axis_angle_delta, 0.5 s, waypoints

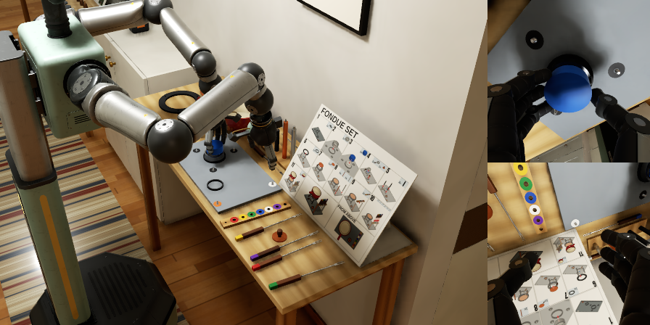R 484 -425 201, 25 24 -94, 13 95 27, 79, tips 0 -49 145, 23 47 147, 0 47 147, -23 47 146. L 459 -131 69, 2 3 -100, -71 -70 -3, 52, tips 0 35 145, 23 -29 146, 0 -35 147, -23 -27 146. Base. Camera -223 -1559 1135, 39 71 -59, 87 -49 -1

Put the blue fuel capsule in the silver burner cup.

right position: 0.0 0.0 0.0; rotation: -0.98 0.20 0.04 0.1; gripper: 7.8; thumb: 0.0 0.0 0.0; index: 0.0 0.0 0.0; ring: 0.0 0.0 0.0
left position: -0.1 0.1 -1.3; rotation: 0.92 -0.40 -0.01 0.5; gripper: 3.8; thumb: 0.0 -1.2 -0.2; index: 0.0 0.6 -0.1; middle: 0.0 1.4 -0.2; ring: 0.0 0.3 0.0
base: 0.0 0.0 0.0
